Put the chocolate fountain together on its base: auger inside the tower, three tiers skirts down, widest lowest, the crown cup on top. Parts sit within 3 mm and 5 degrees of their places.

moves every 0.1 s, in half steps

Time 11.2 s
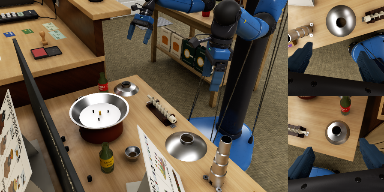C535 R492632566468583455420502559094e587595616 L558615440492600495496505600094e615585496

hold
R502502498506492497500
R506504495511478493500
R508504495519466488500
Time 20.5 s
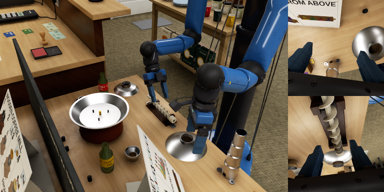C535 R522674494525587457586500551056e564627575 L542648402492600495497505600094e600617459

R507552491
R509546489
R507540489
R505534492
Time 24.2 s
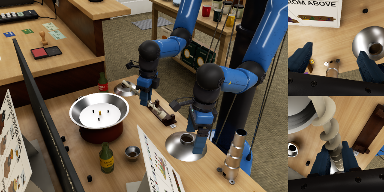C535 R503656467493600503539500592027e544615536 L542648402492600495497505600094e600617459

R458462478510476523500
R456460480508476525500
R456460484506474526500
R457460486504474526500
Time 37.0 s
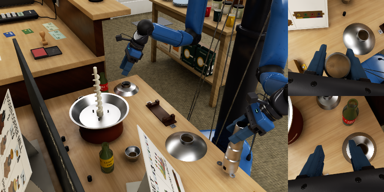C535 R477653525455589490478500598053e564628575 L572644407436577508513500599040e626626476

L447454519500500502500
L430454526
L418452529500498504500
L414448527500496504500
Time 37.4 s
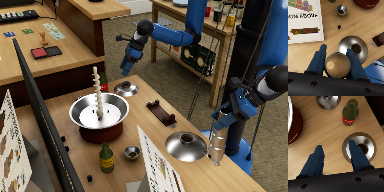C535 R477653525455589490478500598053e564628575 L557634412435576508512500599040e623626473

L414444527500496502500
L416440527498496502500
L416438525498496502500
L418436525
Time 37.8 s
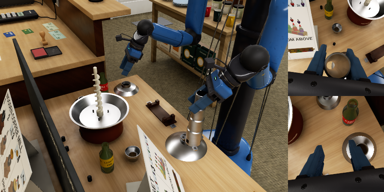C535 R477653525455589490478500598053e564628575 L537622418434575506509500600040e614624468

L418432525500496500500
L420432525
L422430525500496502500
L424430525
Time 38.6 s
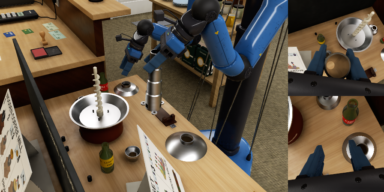C535 R477653525455589490478500598053e564628575 L502593430434575503504500600040e584609458

L426428530
L427430532
L425432537500500500500
L423438541
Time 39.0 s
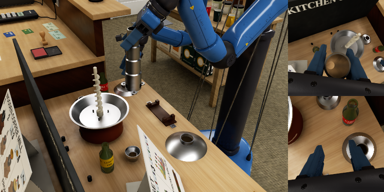C535 R477653525455589490478500598053e564628575 L485578437435576503504500600040e568596458

L424446547
L424458551500502498500
L425468557500504498500
L427484560498504500500
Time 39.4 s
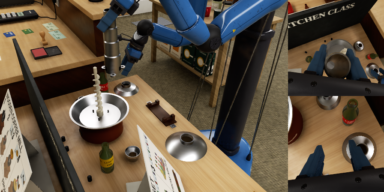C535 R477653525455589490478500598053e564628575 L467569448436577504505500600040e555583464

L433500560498504500500
L443508557500504500500
L454512548500506500500
L467512537500506500500
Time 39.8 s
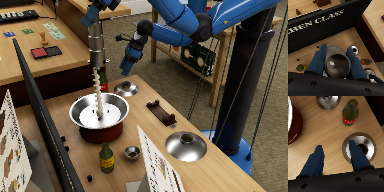C535 R477653525455589490478500598053e564628575 L453571461436577505509500600040e550578471

L480508524
L493504513500502500500
L500500504
hold
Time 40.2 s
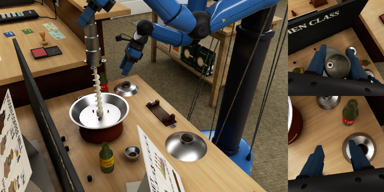C535 R477653525455589490478500598053e564628575 L450573464436577507510500599040e549577473

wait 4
L504496500
hold
hold
hold
L502514502
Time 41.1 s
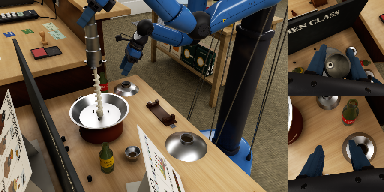C535 R477653525455589490478500598053e564628575 L450573464436577507511500599040e549577473

L500534500
L500544500
L502546500
L502548500
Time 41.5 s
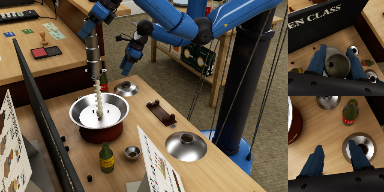C535 R477653525455589490478500598053e564628575 L450584464436577507511500599040e552583473

L504552500
L504560502
L502570502
L502574502
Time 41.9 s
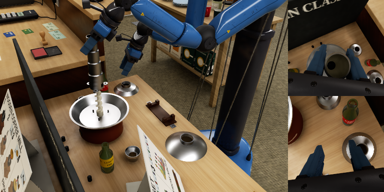C535 R477653525455589490478500598053e564628575 L450599464436576507511500599040e557590474

L502574500
L504574500
L504574500
L504570502
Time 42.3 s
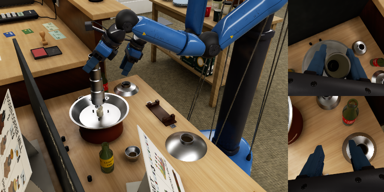C535 R477653525455589490478500598053e564628575 L450617464436576507511500599040e562596475

L502562502
L502550502
L504534500
L504516500
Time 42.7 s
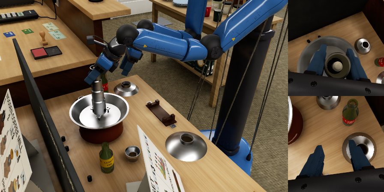C535 R477653525455589490478500598053e564628575 L450628464436577507511500599040e564599476

hold
hold
hold
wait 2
L502498500
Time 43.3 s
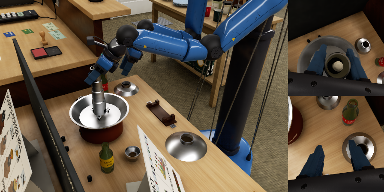C535 R477653525455589490478500598053e564628575 L450628464436577507511500599040e564599476

L502502500
L502506502
L502508502
L502508500
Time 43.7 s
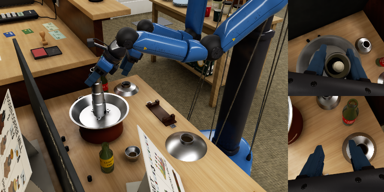C535 R477653525455589490478500598053e564628575 L450629464436577507511500599040e565599476

L502508500
L502508500
L502506500
L502506500
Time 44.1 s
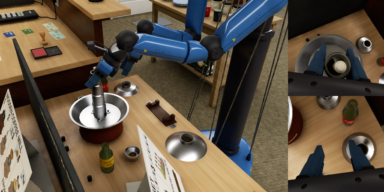C535 R477653525455589490478500598053e564628575 L450632464436577507511500599040e565600476

hold
hold
hold
L500502500500500500526
hold
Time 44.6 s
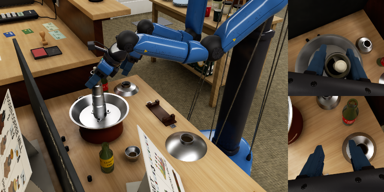C535 R477653525455589490478500598053e564627575 L450632464436576507511500599040e565600476

hold
hold
hold
hold
hold
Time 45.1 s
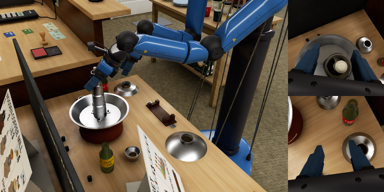C535 R477653525455589490478500598053e564628575 L450632464436576507511500599066e565600476

hold
L516482499
L532464497
L538456497
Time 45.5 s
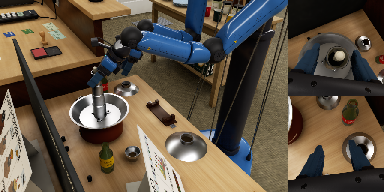C535 R477653525455589490478500598053e564628575 L454627464436576507511500599066e567602476

L540456497
L548468496500498498500
L560484493500498498518
L579502489500496496500
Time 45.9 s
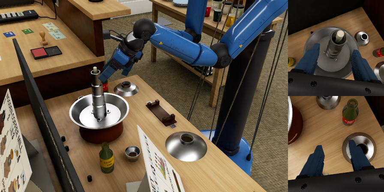C535 R477653525455589490478500598053e564628575 L466621462436577506509500600066e574607476

L595516486500494496500
L601528483500494496500
L601536481502492496500
L597544480502490498500
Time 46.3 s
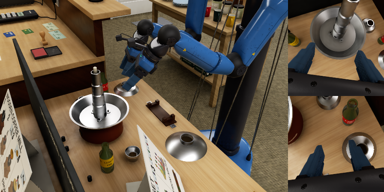C535 R477653525455589490478500598053e564628575 L488628458438578502503500600084e590618477

L593550480500488502500
L591554480498486504500
L588554478499486506500
L586554478499484510500
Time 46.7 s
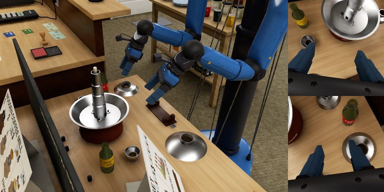C535 R477653525455589490478500598053e564628575 L508640453434575495493500600084e612626483

L584556479499480514500
L584558479497478516500
L584556479496478518500
L584554479494478523500
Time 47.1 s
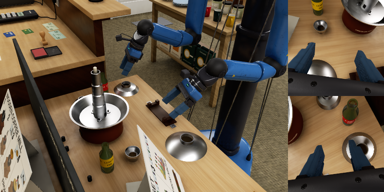C535 R477653525455589490478500598053e564628575 L527652448427566483477500597084e637627493

L585552481494476523500
L583548483492476523500
L579542485492476521500
L565532488493482515500
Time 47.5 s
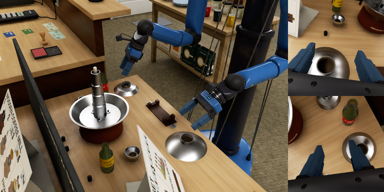C535 R477653525455589490478500598053e564628575 L545662445422552466460500592084e656622506

L545522492497488508500
L524512496
hold
L500500498
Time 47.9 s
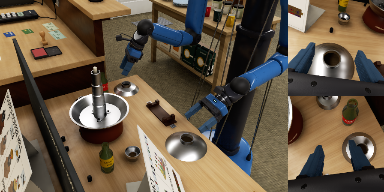C535 R477653525455589490478500598053e564628575 L550664444422550463457499590084e660620511

hold
hold
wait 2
L498500500
hold
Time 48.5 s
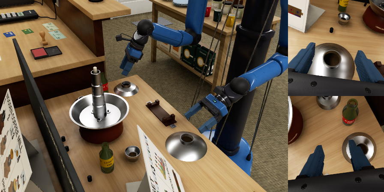C535 R477653525455589490478500598053e564628575 L549665444422550463457500590084e660620510

L498500500
hold
hold
L494516495498498500500
L487532491
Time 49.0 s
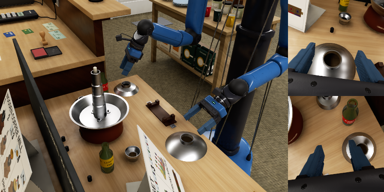C535 R477653525455589490478500598053e564628575 L548667443422550462456500590084e659620509

L485540489
L485542489
L483538489
L485536493
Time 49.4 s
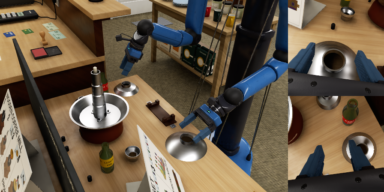C535 R477653525455589490478500598053e564628575 L544676441422550462456500590084e654622506

L487532493
L490526495
L494514497
hold
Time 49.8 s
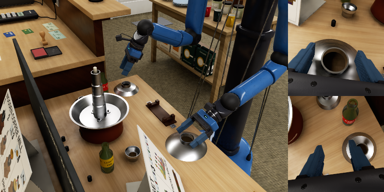C535 R477653525455589490478500598053e564628575 L542681440422550462456500590084e651624503

L500500500
L500500500500500500460
L500500500500500500460
L500500500500500500460
hold
L502500500500500500460
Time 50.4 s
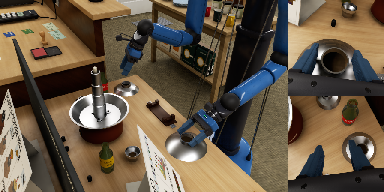C535 R477653525455589490478500598053e564628575 L542681440422550462456500590063e651624503

L502500500500500500460
L500500500500500500490
L500500500500500500490
L500500500500500500490
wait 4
L500478500
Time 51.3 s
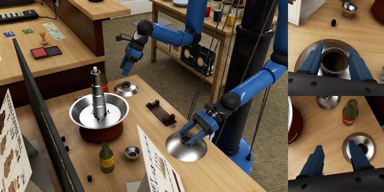C535 R477653525455589490478500598053e564628575 L543681440422550462456500590055e651624503

L498456500
L486432499500502500500
L474416498500504500500
L460410497498508502500
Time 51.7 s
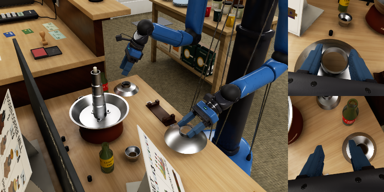C535 R477653525455589490478500598053e564628575 L540668440422550463457500590055e652624504

L450410500498512502500
L444410503500512500500
L442412503500514500500
L440414505500514502500
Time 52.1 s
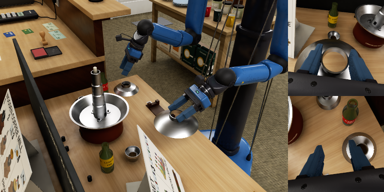C535 R477653525455589490478500598053e564628575 L528648440419550471466500594055e644626498

L439416509500514502500
L439416511500516502500
L439416513500518502500
L437418517500516500500
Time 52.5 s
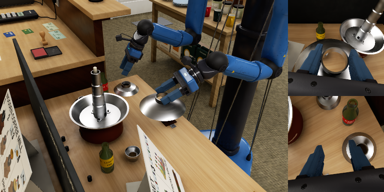C535 R477653525455589490478500598053e564628575 L514630442415550481478500598055e630628490

L437418517498516500500
L437418519498518502500
L436420522500518502500
L436424524500516500500
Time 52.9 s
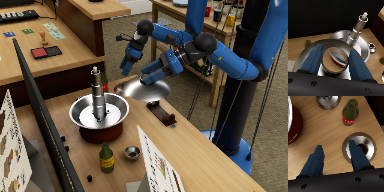C535 R477653525455589490478500598053e564628575 L500612447413549492491500600055e612625481

L434426526500514500500
L428432528500514500500
L424438531500514500500
L420454531500512502500
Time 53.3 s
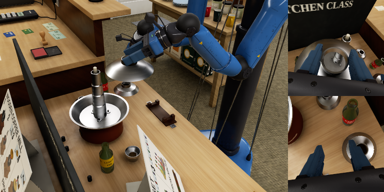C535 R477653525455589490478500598053e564628575 L483598453413550501502500600055e592618475

L419474533500508502500
L420500529500506500500
L426518524
L441526517500502500500
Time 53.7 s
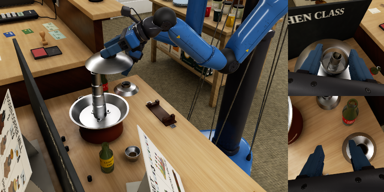C535 R477653525455589490478500598053e564628575 L465597460414550506507500600055e580612475

L463522511
L484514505
hold
hold
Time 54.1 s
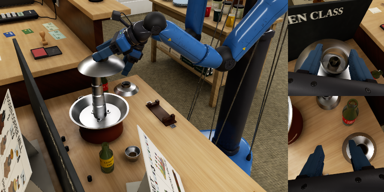C535 R477653525455589490478500598053e564628575 L460600461414550506507500600055e578610475

L502498500
L498500500
L482508506
L467520513
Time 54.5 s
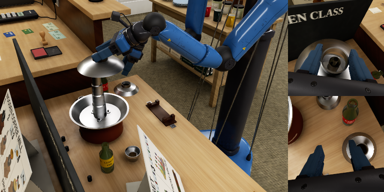C535 R477653525455589490478500598053e564628575 L458601462414550506507500600055e577610476

L469536513
L481548508
L492558505
L502568502
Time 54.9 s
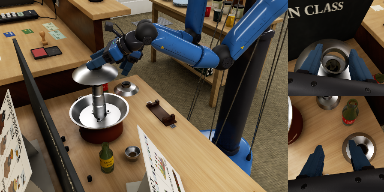C535 R477653525455589490478500598053e564628575 L453612464414550506507500600055e577610477

L504572500
L502570500
L502568500
L502564500
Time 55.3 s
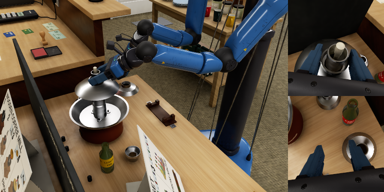C535 R477653525455589490478500598053e564628575 L453628464414550506507500600055e581613478

L502556500
L502548502
L502544502
L502544500
